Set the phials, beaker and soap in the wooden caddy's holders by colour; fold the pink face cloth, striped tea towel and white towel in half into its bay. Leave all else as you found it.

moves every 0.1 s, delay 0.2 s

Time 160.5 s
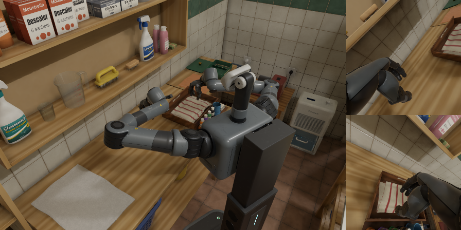C538 R533725586500600500445500584040t517519623i526575625m506575624r487541567e636698565 L466726543500600500555500416042t517483624i526424625m506424625r485424621e443668438

B500500501
B500500506
B500500517
B500500530
R498500499 B500500541
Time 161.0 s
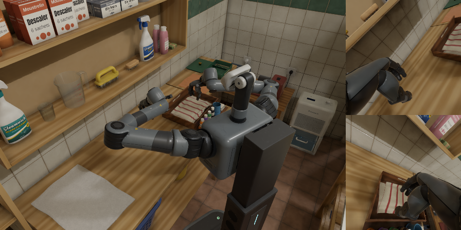C538 R531725586500600500444500583041t517518623i526576625m506576624r487541567e635698565 L465726542500600500556500417042t517483624i526424625m506424625r485424621e443668437

L498500498 B500500550
B500500558
B500500565
B500500571
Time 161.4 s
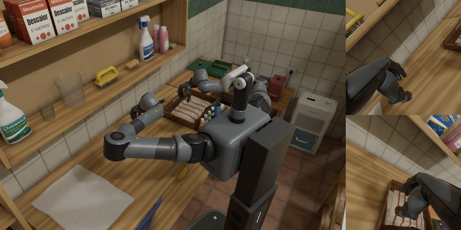C538 R516726581500600500435500576041t517518623i526576625m506576624r487541567e621699572 L455726529500600500565500424042t517483624i526424625m506424625r485424621e446668422

R499500499 L500500499 B500500575
B500500577
B500500577
B500500575
